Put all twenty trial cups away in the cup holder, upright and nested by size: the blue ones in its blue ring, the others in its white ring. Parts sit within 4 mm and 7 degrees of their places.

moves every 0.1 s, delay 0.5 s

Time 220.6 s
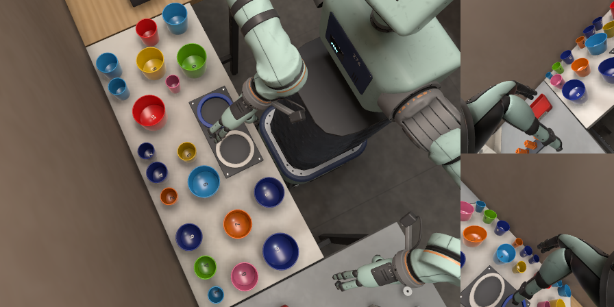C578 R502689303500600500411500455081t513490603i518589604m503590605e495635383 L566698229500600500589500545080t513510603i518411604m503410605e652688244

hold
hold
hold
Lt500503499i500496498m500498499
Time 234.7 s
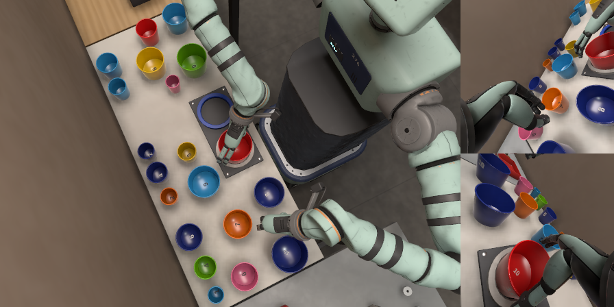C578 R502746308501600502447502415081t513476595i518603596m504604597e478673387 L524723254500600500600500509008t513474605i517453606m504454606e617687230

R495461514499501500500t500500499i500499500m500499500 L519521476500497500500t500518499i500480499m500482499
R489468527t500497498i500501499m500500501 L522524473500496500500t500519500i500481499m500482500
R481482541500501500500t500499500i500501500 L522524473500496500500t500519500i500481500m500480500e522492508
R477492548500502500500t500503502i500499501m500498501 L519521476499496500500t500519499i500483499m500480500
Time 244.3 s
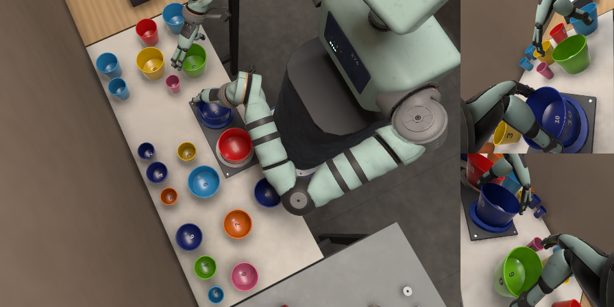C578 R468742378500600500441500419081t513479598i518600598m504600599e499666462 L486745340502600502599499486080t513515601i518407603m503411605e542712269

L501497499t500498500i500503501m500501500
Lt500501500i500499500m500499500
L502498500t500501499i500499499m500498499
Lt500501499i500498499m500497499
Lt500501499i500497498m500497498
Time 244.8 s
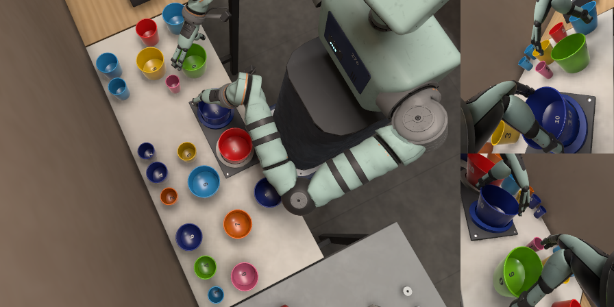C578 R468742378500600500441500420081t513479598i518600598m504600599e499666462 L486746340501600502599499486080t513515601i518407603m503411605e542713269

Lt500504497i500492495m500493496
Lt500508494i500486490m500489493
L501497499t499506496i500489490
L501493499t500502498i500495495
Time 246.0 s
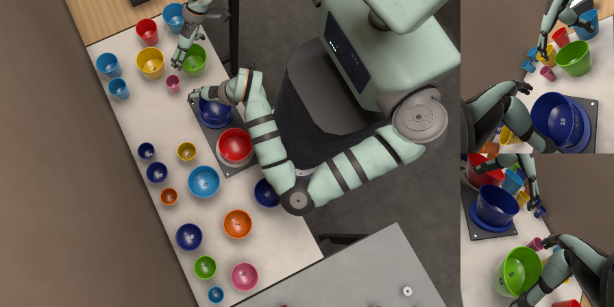C578 R468742378500600500441500419081t513479598i518600598m504600599e499666462 L486736338501600502599499487080t513524595i518397596m503397597e540707267

L496498450499497501500
L495499450499497501500e523505480
L495500451499498500500e522506483
L496504453499498500500
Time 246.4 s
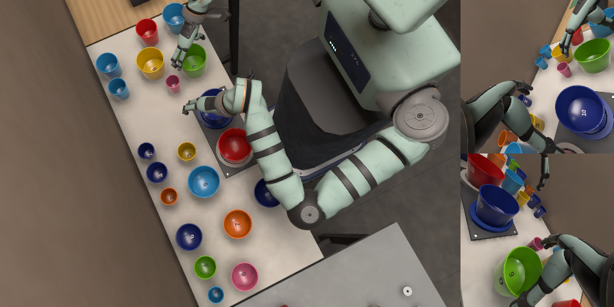C578 R468742378500600500441500419081t513479598i518600598m504600599e499666462 L485729324501600502600499490080t513524595i518397596m503397597e543702260

L497514457499497500500
L497524463499497501500
L498526475499497501500
L500523486
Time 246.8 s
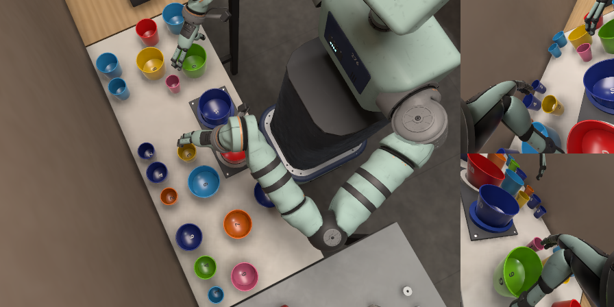C578 R468742378500600500441500420081t513479598i518600598m504600599e499666462 L482729300501600501600499494080t513524595i518397596m503397597e556704247

L501513495
L501503499
hold
L501498500500499500500
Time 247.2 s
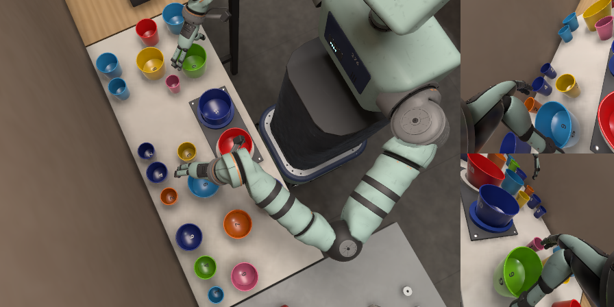C578 R468742378500600500441500420081t513479598i518600598m504600599e499666462 L480738284500600501600500498080t513524595i518397596m503397597e564709243

hold
hold
hold
hold
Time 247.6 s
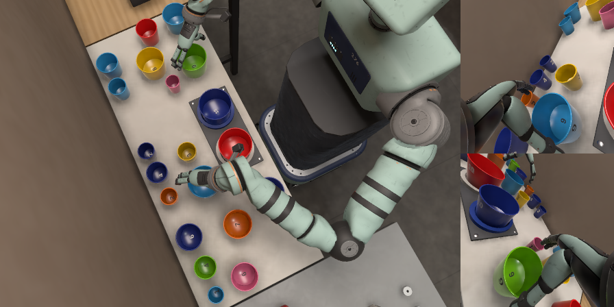C578 R468742378500600500441500420081t513479598i518600598m504600599e499666462 L480742282500600500600500499080t513524595i518397596m503397597e566711243

hold
L501498501
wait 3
L502509500t499496503i500505504m500505504
L502518501t499495503
L501515500t500496503i500507504m500505504
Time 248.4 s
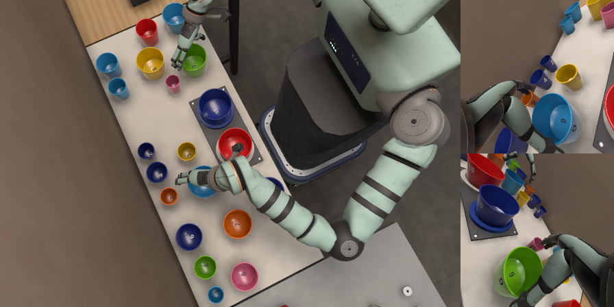C578 R468742378500600500441500419081t513479598i518600598m504600599e499666462 L480742283500600500600500499080t513524595i518397596m503397597e565711244

L501508500i500508504m500506503
L501504500t500499501i500508504m500506503
L501500500t500498501i500505503m500506503
Lt500497501i500504502m500505502
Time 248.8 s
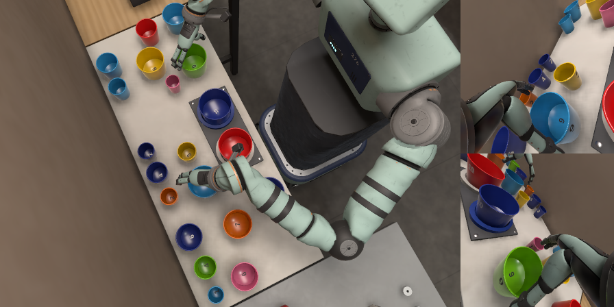C578 R468742378500600500441500420081t513479598i518600598m504600599e499666462 L480745283500600500600500499080t513522597i518399598m503399599e566712244

Lt500497502i500504502m500505502
Lt500496502i500504502m500505501
Lt500495502m500504500
Lt500497502i500499500m500505500
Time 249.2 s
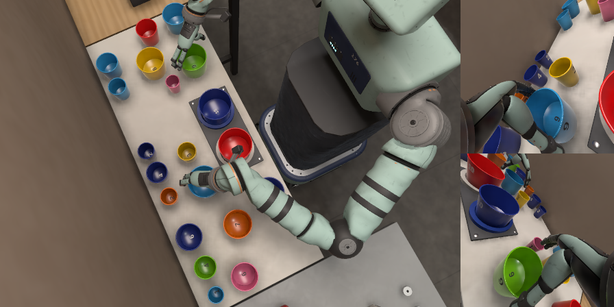C578 R468742378500600500441500420081t513479598i518600598m504600599e499666462 L480749283500600500600500499080t513518599i518409603m503407604e566715245

Lt500499500m500505500
Lm500501500
Lt500494502i500503501
Lt500489503i500506501m500502500
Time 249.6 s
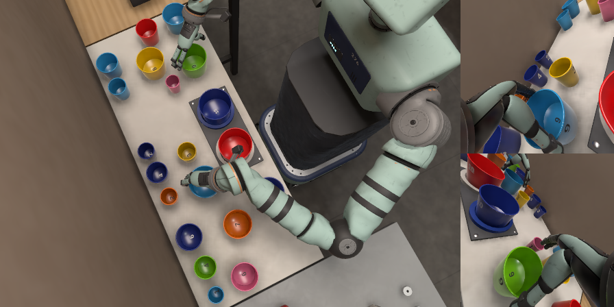C578 R468742378500600500441500420081t513479598i518600598m504600599e499666462 L480749283500600500600500499080t513516601i518412604m503413605e566715245

Lt500486504i500507502m500503500
hold
Lm500504501
L501498500
L501487501
L501473504
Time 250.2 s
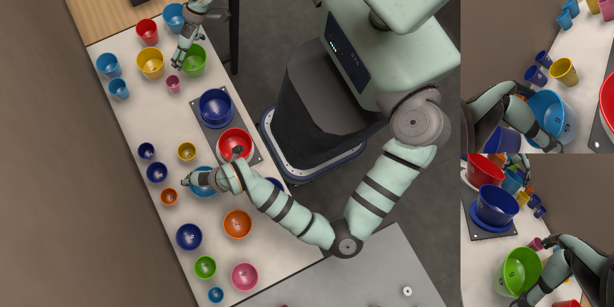C578 R468742378500600500441500420081t513479598i518600598m504600599e499666462 L480748283500600500600500499080t513513602i518412605m503415605e566714245

L503461511500502500500
L504453520500503500500
L505454529500503500500
L506462536500503500500
L506476544500503500500
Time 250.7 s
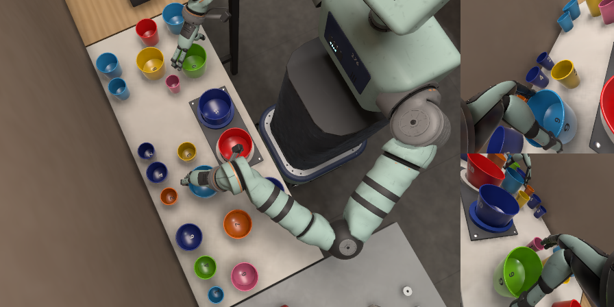C578 R468742378500600500441500420081t513479598i518600598m504600599e499666462 L480743284500600500600500499080t513512602i518412605m503416606e565711244

L507490551500503500500
L508496554
L508498555500503500500
L508500554500503500500e474501530
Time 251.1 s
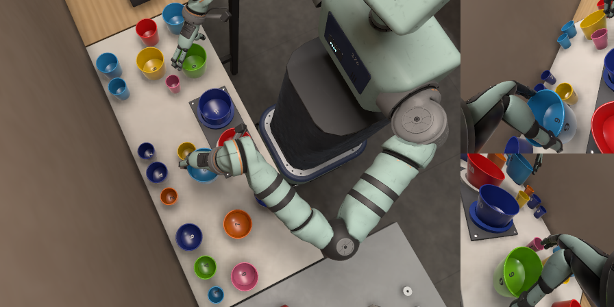C578 R468742378500600500441500420081t513479598i518600598m504600599e499666462 L481725296500600500600500495080t513512603i518412605m503415606e558701245

L508502552501503500500
L507502544501503500500
L506502532501503500500
L504500517
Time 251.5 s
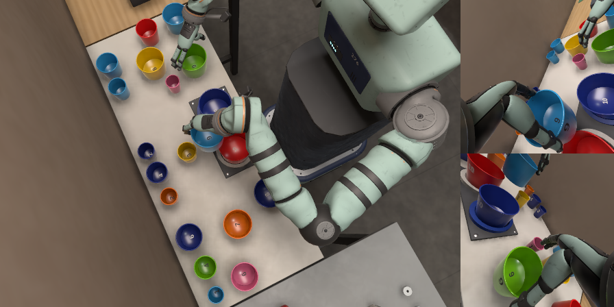C578 R468742378500600500441500420081t513479598i518600598m504600599e499666462 L484723319500600499600500491080t513512603i518412605m503415606e546697255

L503499505
hold
hold
hold
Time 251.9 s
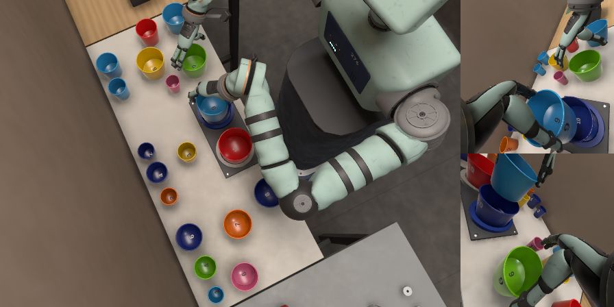C578 R468742378500600500441500420081t513479598i518600598m504600599e499666462 L487724338500600500599500487080t513512603i518412605m503415606e537697267

hold
R501509500t500505503i500495503m500496503 L500501500502500500500t500495501i499503501m500502500
R500517499 L499505500504500500500t500501500i500499500m500501500
R500515499i500495503m500496503 L500520500m500499500
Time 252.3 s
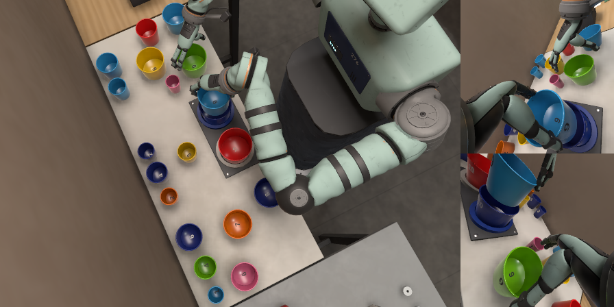C578 R468742378500600500441500419081t513479598i518600598m504600599e499666462 L487724340500600500599500486080t513512603i518412605m503415606e537697268

R501508499i500496503m500495503e495501496 L501533500t500501499i500499499m500498500
R502502500t500501500i500496503m500495503 L502533500
R502499500t500504502i500494503m500495503 L502526500t500501500
Rt500506503i500492503m500495502 L502517500t501499501i500499500
Rm500494501 L501510500t501497502m500499500
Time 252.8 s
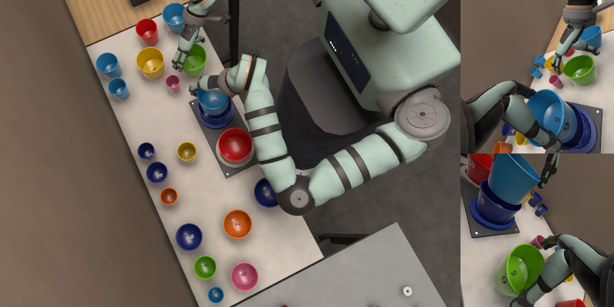C578 R468747378500600500441500420081t513483600i518596600m504597601e496668461 L486727340500600504599500486080t513514602i518412604m503415606e538701268

Rt500501500i500499500m500495500 L501505499t500496502
Rm500495500
Ri500501500m500495500 Lt499497501i500502501
Rt500504501m500499500 Lt500493502i500506502m500503500
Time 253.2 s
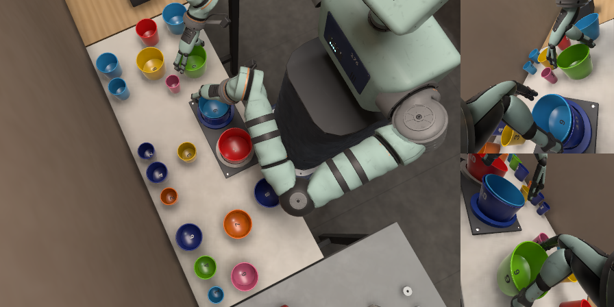C578 R468749378500600500441500420081t513485601i518592603m504592604e496668460 L486740340501600504599500486080t513514602i518414605m503413606e540709268

Rt500509503i500497501m500499500 Lt500493502
Rt500513504i500494502m500497501 Lt500493502m500504500
R501498499i500493502m500495501 Lt500493502
R501498498
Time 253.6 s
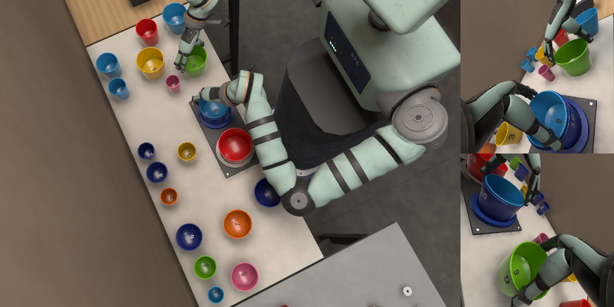C578 R468749378500600500441500420081t512486602i518589604m504586605e496668460 L486743340500600504599500486080t513512603i518412605m503412605e541711268

hold
hold
Lm500502501
Lt500494502
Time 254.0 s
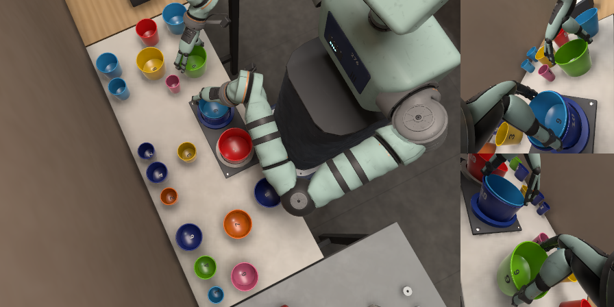C578 R468748378500600500441500420081t512488603i518589604m504586605e496668460 L486743340500600504599500486080t513511603i518414605m503413605e541711268

Lt500497501i500502500m500501500
L501498500t500501500i500499500m500500499
Lm500499500
Lt500501499i500498499m500498500
L502498500t500502499i500497499m500497500
Lt500504498i500496498m500497499
Lt500508495i500487493m500490495
Li500487493m500490494
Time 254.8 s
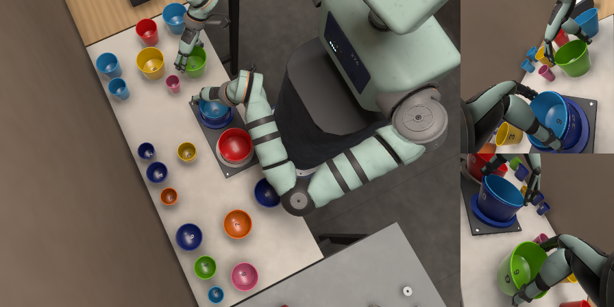C578 R468748378500600500441500419081t512488603i518588604m504586605e496668460 L486743340500600504599500486080t513512603i518414605m503413605e541711268

R502493499 L501497499i500488493
R503482498 L501496499t500502499i500493495
R506471491 L502489500
R511463481500499500500 L502479500
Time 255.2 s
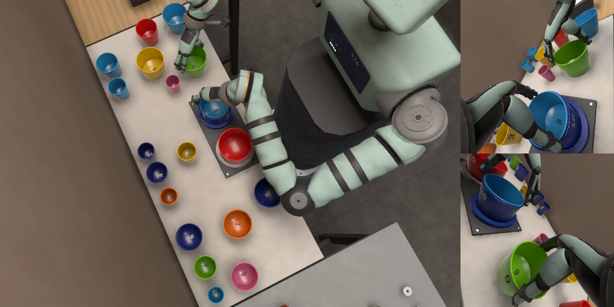C578 R468748378500600500441500419081t512488603i518588604m504586605e496668460 L486742340500600504599500486080t513515601i518412605m503409605e541711268

R514460474 L505473493500501501500i500497497
R515459470500499500500 L512470482500503501500i500497497
R517464466500498500500 L519475470500504500500i500497497
R520474461e480488467 L525484461499504499500
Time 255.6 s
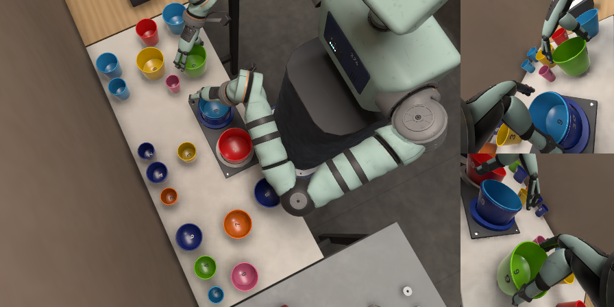C578 R469742376500600500441500420081t512488603i518588604m504586605e497665460 L486740340500600504599500486080t513521598i518402600m503400599e541709268

R522484457500499500500e477489460 L528493456499503499500t500499500e534501463
R523492455500499500500e476493452 L529497455499504500500
R524498454499498500500 L529499455499504500500
R524499454 L528500455499504499500
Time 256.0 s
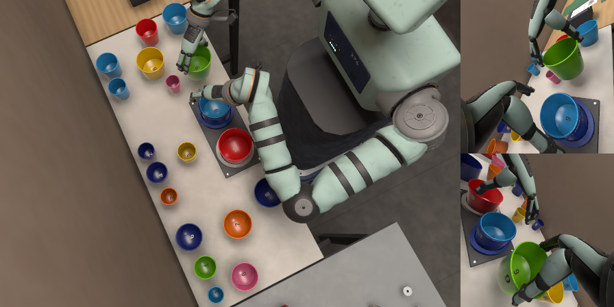C578 R474727366500600500442500419081t512488603i518588604m504586605e495662457 L490730335499600504599501484080t513521598i517402600m503400599e541704264

R524498455500499500500 L528500455499504499500
R524498455500499500500 L529501456499504499500
R524500455499498501500 L529502456499504499500
R524503456 L528503455499504500500e561494485
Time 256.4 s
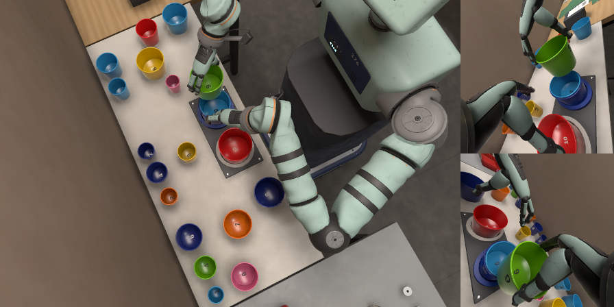C578 R483721347500600501443501418081t512488603i518588604m504586605e485657439 L501728316499600503597502478080t513520598i517402600m503400599e555703248

R521504460499499500500 L526510459499504500500e559497491
R516504469499498500500 L523521465499503499500e550501497
R510503481 L518527473499503499500
R504501493 L511527483499504500500
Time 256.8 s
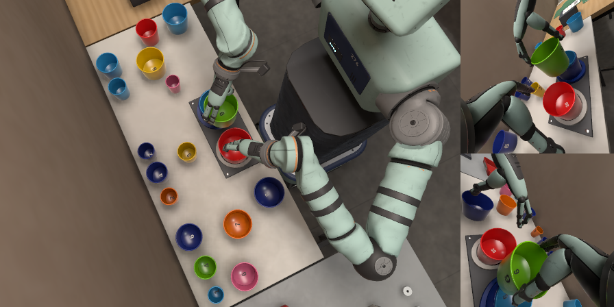C578 R495722323500600501445500416081t512488603i518588604m504586605e479656409 L515728294500600502596501471080t513520598i517402600m503400599e585701232

L506519492499503500500
Rt501510502i499495501m500495500 L502508498
hold
hold
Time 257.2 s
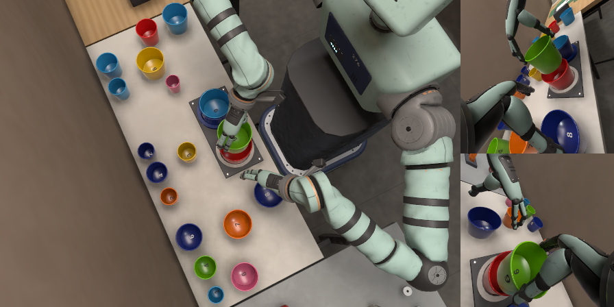C578 R502724309500600501447500415081t512488603i518588604m504586605e480658392 L524737278500600501594501466080t513520598i517401600m503400599e608701230

L501498501
hold
hold
R499499503t499507502i500494502m500493501 L500498503
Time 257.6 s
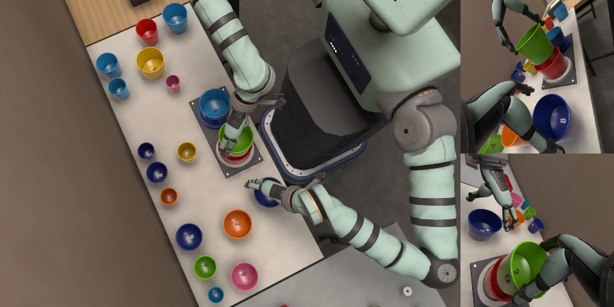C578 R502724309500600500447500415081t513489603i517588604m504586605e480658392 L526742275500600500593500463080t513520598i517401600m503400599e612703231

hold
hold
R501498502
Rt499510502i500496501m500496500
R501499501t499508502i500497501m500497500 L501500501t500499501i500504502m500502501
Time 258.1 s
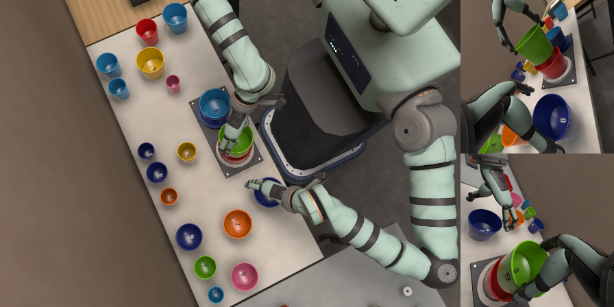C578 R502724308500600500447500415081t514490603i517589604m504586605e480658392 L526742275500600500593500464080t513520598i517401600m503400599e612702231

R500505501501500500500t500503501i500499500m500499500 L501507501t500496503i500514506m500505503
R500512501t500499500i500500501m500500501 L500514501
R500520501t500498500i500501500m500501500 L500513502t500496502m500504503
R500527501t500499500i500501500m500501500 L500508501499500500500i500505501m500504503
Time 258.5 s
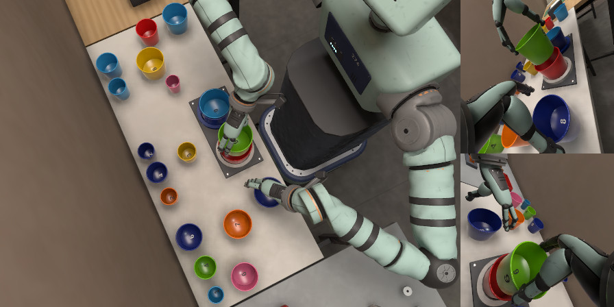C578 R502724309500600500447500415081t513488603i517588604m503585606e480658392 L526742275500600500593500463080t513520598i517401600m503400599e611703231

R500528501t500506502m500500499 L500503501t500497501i500503500m500504503
R500525502500500501500t500511503i500497501m500499500 Lt500497501m500505502
R501518502t500504501i500499500m500501500 Lt500499500i501495498m500506501
R501511501i500498501 L501499501t500501500m500506501
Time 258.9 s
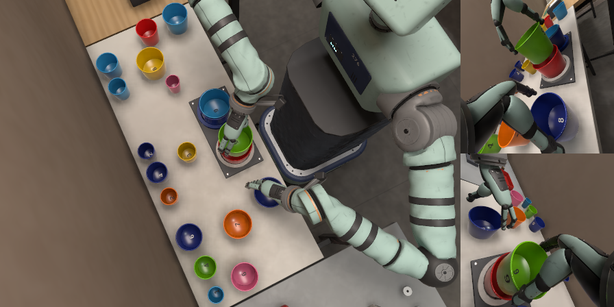C578 R502728309500600501447501415081t513486602i517589604m503586606e479661391 L526747275500600501593500463080t513517600i517414605m503404602e612706232

R501504501 Lt500501500
Rm500501500 Li500496499m500505500
Lm500505500
Lm500505500
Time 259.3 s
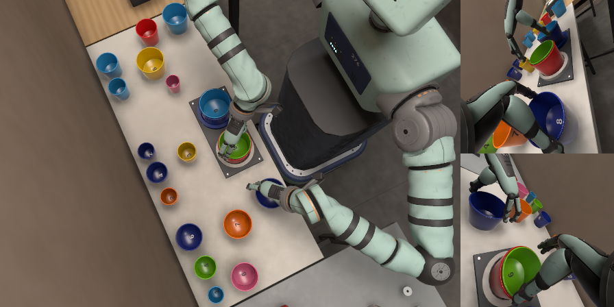C578 R502740309499600501447501415081t513493604i517588604m503586605e478668388 L526748275500600500593500463080t513515601i517418606m503409605e612707232

Rt501502501i501499500 Lm500505500
Lm500505500
Lm500505500
Rt500503501 Lm500501500
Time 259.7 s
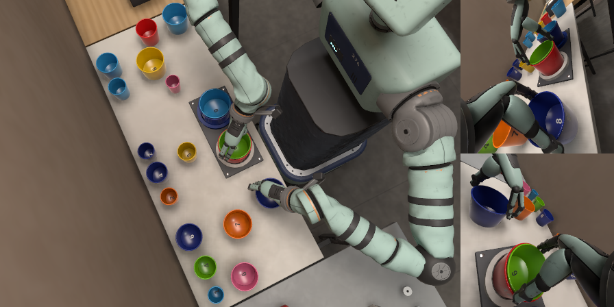C578 R502742309499600501447501415081t512490603i517588605m503588605e478669387 L526748275500600500593500463080t513516601i518415606m503416605e612707232

Lt500493502i500502501
Lt500489504i500505502m500501500
Rt500504501i500498501 Lt500487504i500507502m500504500
Rm500499500 Lt499490503m500506500
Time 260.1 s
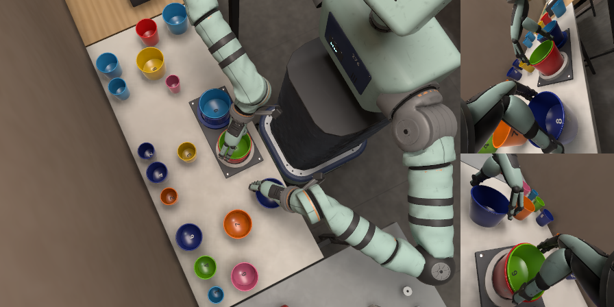C578 R502742309499600501447501415081t513489603i518588604m503588605e478669388 L526748275500600500593500463080t513516601i518413605m503422605e612707232

Rt500501500i499500500m500502499 Lm500507500
Rt500493496i499507496m501509495
R500498501t502488493i499513493m501514492 Lt500491502
Rt500490493m500510494
Rt500494496i500506496m500504498
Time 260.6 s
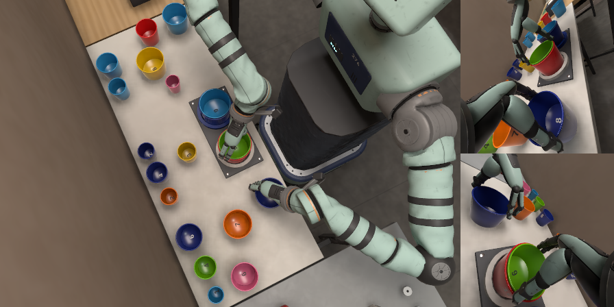C578 R502742309499600501447501415081t513490603i518588604m503589605e478669387 L526748275500600500593500463080t513512603i518417606m503420605e612707232

Rt499498499i501500499
Rt499499500
hold
hold
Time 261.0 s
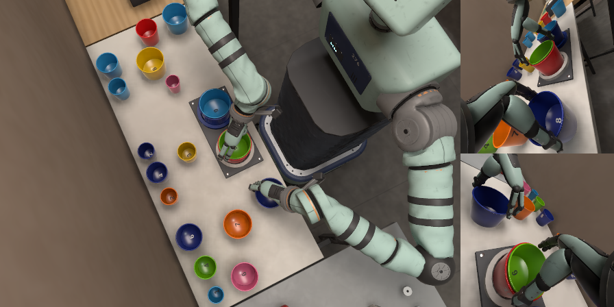C578 R502743309499600501447501415081t513485601i517594601m504596601e478669388 L526748275500600500593500463080t513512603i518418606m503421605e612707232

R501497501 L500491502
R501495501 L499480504
R500487502 L495470511500499500500
R500477502 L489463520500497500500
R493471510500502500500 L485460526500496500500
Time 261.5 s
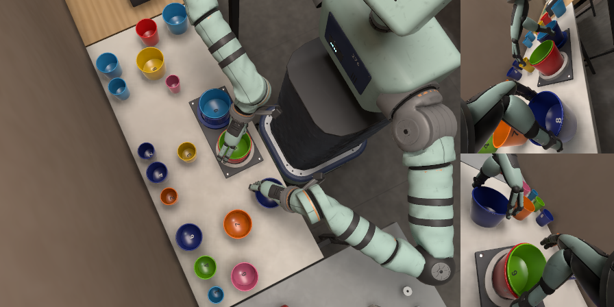C578 R502742309499600501447501415081t512479597i518599598m504600599e478669388 L526748275500600500593500463079t513511603i518417606m503421605e612707232

R482470520500505499500 L484459529500497500500
R472477530500507499500 L482466533500497500500
R466488537500507500500 L479476537501496500500t499493502i499504501m501507500
R463495539500507500500 L476486541501496501500e444501516
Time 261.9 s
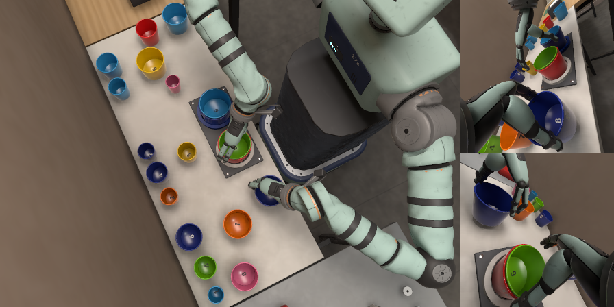C578 R502740309499600501447500415081t512480597i518599598m504600599e479667388 L525741277500600500593500464079t513511603i518417606m503421605e609703231

R462498539500508500500 L475494543500496501500e443504522
R463499539500508500500 L474497544500496500500e445502527
R464498540500507500500 L475498544500497500500e449500530
R463498540500507501500 L476498544500497501500e454499533
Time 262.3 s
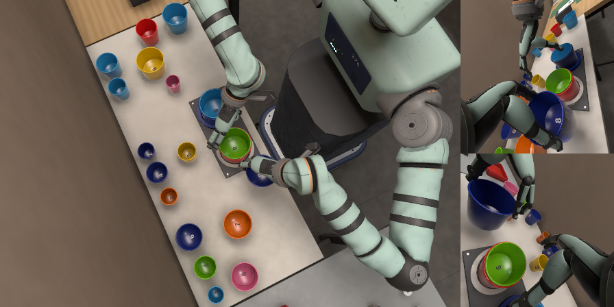C578 R494729316500600501442501419081t512480597i518599598m504600599e478660400 L517725289500600499595500469079t513511603i518417606m503421605e590697231

R463499539501507501500 L475499544500496501500e458499535
R463499538501507500500 L475500543501496501500
R464501538500508500500 L476502541501496501500
R464504538500508501500 L479503536501496501500
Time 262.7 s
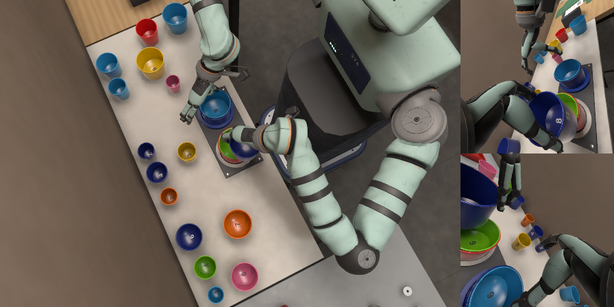C578 R477728333500600500433500426081t512480597i518599598m504600599e479660420 L506722308501600500597499475080t513513602i517419607m503422606e565697240

R464508537500507501500 L484502528501496501500i500502500m500505500
R466513535500507500500 L491501516
R469519532500508500500 L498500505
R476523525500508501500
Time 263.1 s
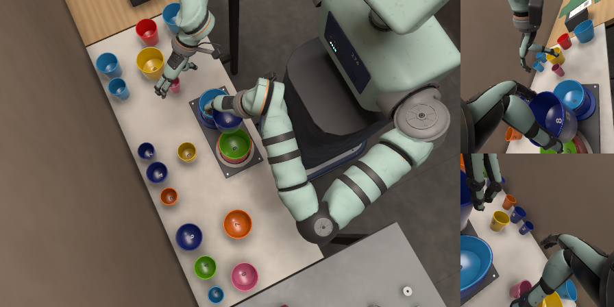C578 R461728351500600501426501433081t512480597i518599598m504600599e483661437 L494722327501600499598499481080t513513602i517419607m503422606e546695255

R484523517500507501500
R492516509500505501500
hold
hold
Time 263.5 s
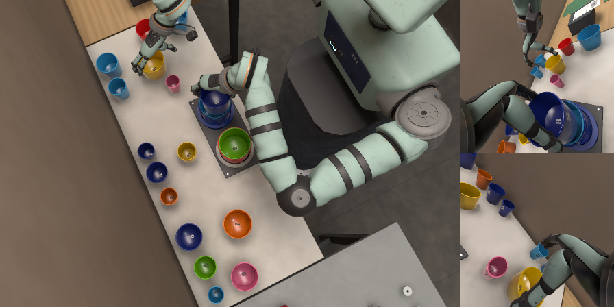C578 R444732368501600500419500442081t512480597i518599598m504600599e488664448 L487724340500600500599500486080t513513602i517419607m503422606e537694268

L502498500
hold
hold
hold
